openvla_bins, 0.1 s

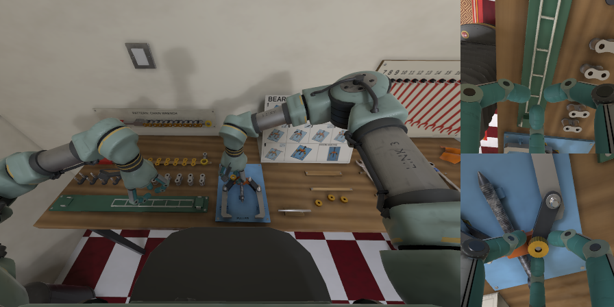R 13 95 618, 0 69 73, -65 -55 52, 31, tips 0 -23 147, 20 12 147, -20 12 147. L -261 130 517, 0 69 73, -62 -57 54, 18, tips 0 17 133, 15 -9 133, -14 -9 133. Base. Head 0 46. Camera 566, 0 -69 -73

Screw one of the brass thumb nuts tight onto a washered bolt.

128 127 128 128 128 127 54 128 128 128 128 128 128 128 128 128 128 128 128 128 128 128 31 128 128 128 128 128 128 128 128 128 128 128 128 128 128
